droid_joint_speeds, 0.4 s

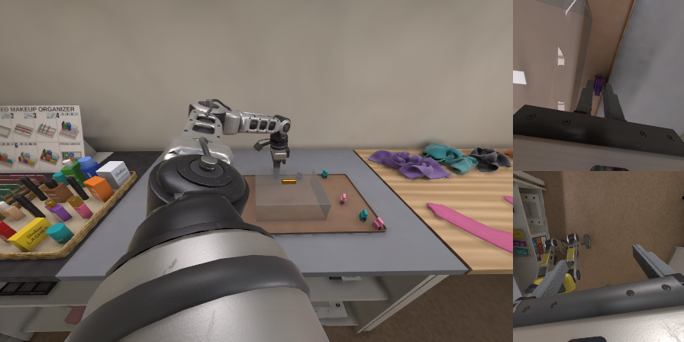R joints 17 136 2 96 138 -104 6, 281 -412 1223, 0 0 -100, 0 -100 0, 110. L joints 70 87 -86 69 95 -74 146, 342 624 840, 0 0 -100, 28 96 0, 18. Torso joints 383. Base. Head 71 36. Camera 68 83 1273, 26 77 -58, 95 -32 0

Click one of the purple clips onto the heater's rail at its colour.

[0.00, 0.00, 0.00, 0.00, 0.00, 0.00, 0.00, 0.00, 0.00, 0.00, 0.00, 0.00, 0.00, 0.00, 0.00, 1.00, 0.000, 0.000, 0.000, 0.000, 0.00, 0.00]
